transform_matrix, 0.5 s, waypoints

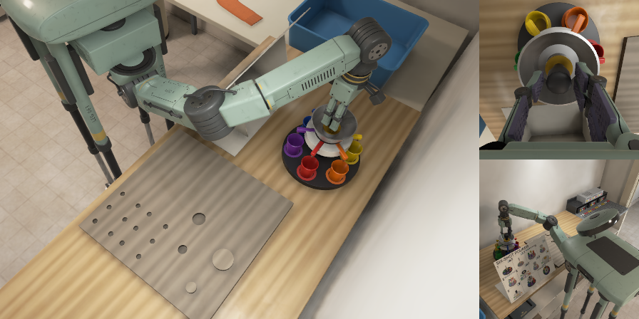R 697 309 1080, 0 0 -100, 11 -99 0, 44. Base. Camera 958 -302 1826, -37 37 -85, 67 74 4
matrix: 0.994 0.106 -0.001 0.697 0.106 -0.994 -0.003 0.309 -0.001 0.003 -1.000 1.080; gripper: 0.044
base: 0.000 0.000 0.000

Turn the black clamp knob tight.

matrix: 0.396 0.918 0.002 0.697 0.918 -0.396 -0.002 0.310 -0.001 0.003 -1.000 1.080
